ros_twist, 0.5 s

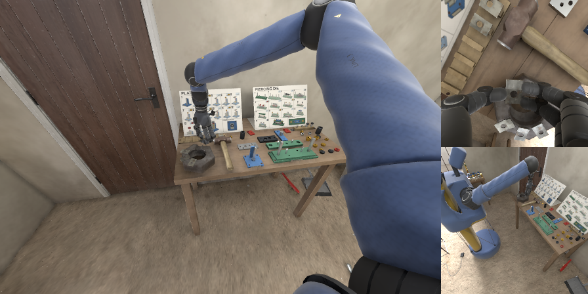R 824 -97 892, -1 0 -100, -90 -44 1, 23, tips 0 -25 159, 15 21 160, -15 21 160. Base. Head -14 38. Camera 141 -25 1379, 76 -19 -62, -24 -97 0

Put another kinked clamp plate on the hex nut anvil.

twist: {linear: {x: -0.140, y: 0.028, z: -0.005}, angular: {x: -0.01, y: 0.00, z: 1.68}}
gripper: {position: 0.008}
thumb: {thumb_x: 0.000, thumb_y: 0.000, thumb_z: 0.000}
index: {index_x: 0.000, index_y: 0.000, index_z: 0.000}
middle: {middle_x: 0.000, middle_y: 0.000, middle_z: 0.000}
cmd_vel: {linear: {x: 0.000, y: 0.000}, angular: {z: 0.000}}
head: {pan: 0.00, tilt: 0.00}
